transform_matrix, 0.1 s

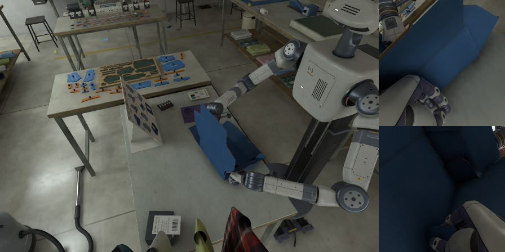R 548 -136 812, 40 0 -92, -1 100 -1, 0, tips 22 41 123, 19 53 124, 5 44 120, -12 46 119, -22 49 108. L 492 127 803, 1 -1 -100, -1 100 -1, 0, tips 15 -51 117, 23 -54 124, 4 -51 123, -12 -51 121, -28 -53 109. Base. Camera 877 608 1799, -19 -68 -71, -95 31 -4
right matrix: -0.918 -0.009 0.397 0.548 -0.010 1.000 -0.002 -0.136 -0.397 -0.006 -0.918 0.812; gripper: 0.000; thumb: 0.022 0.041 0.123; index: 0.019 0.053 0.124; middle: 0.005 0.044 0.120; ring: -0.012 0.046 0.119; little: -0.022 0.049 0.108
left matrix: -1.000 -0.013 0.005 0.492 -0.013 1.000 -0.009 0.127 -0.005 -0.009 -1.000 0.803; gripper: 0.000; thumb: 0.015 -0.051 0.117; index: 0.023 -0.054 0.124; middle: 0.004 -0.051 0.123; ring: -0.012 -0.051 0.121; little: -0.028 -0.053 0.109
base: 0.000 0.000 0.000

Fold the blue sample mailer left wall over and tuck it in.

right matrix: -0.927 -0.013 0.375 0.544 -0.011 1.000 0.007 -0.132 -0.375 0.002 -0.927 0.800; thumb: 0.022 0.081 0.098; index: 0.019 0.033 0.114; middle: 0.005 0.041 0.118; little: -0.027 0.049 0.109
left matrix: -1.000 -0.014 0.000 0.492 -0.014 1.000 -0.003 0.134 0.000 -0.003 -1.000 0.804; thumb: 0.014 -0.043 0.120; index: 0.023 -0.056 0.126; middle: 0.004 -0.052 0.124; ring: -0.012 -0.052 0.121; little: -0.028 -0.054 0.109
